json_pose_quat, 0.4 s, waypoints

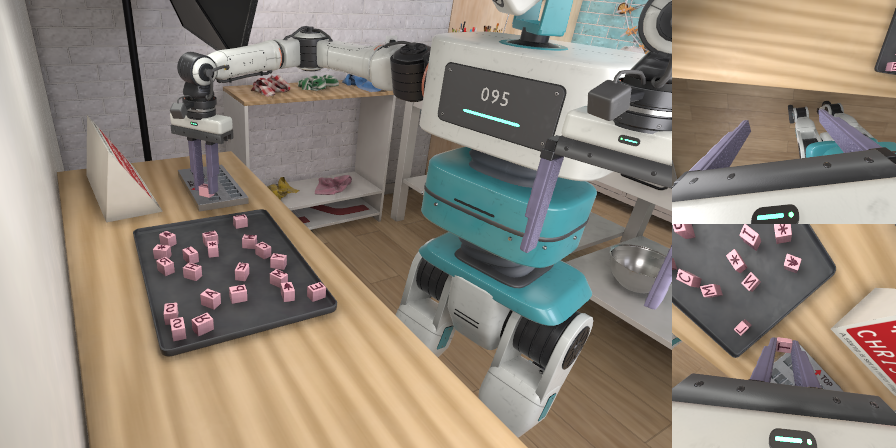R 370 -542 80, 0 0 -100, 44 -90 0, 27. L 290 241 255, 0 0 -100, 4 -100 0, 128. Base. Camera 810 375 530, -60 -64 -48, -75 66 6
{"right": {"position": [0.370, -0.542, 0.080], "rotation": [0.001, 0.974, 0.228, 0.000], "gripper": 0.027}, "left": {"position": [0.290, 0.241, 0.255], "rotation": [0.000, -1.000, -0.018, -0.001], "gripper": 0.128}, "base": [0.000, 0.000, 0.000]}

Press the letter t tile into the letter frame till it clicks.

{"right": {"position": [0.330, -0.579, 0.080], "rotation": [0.001, 0.985, -0.173, 0.000], "gripper": 0.000}}
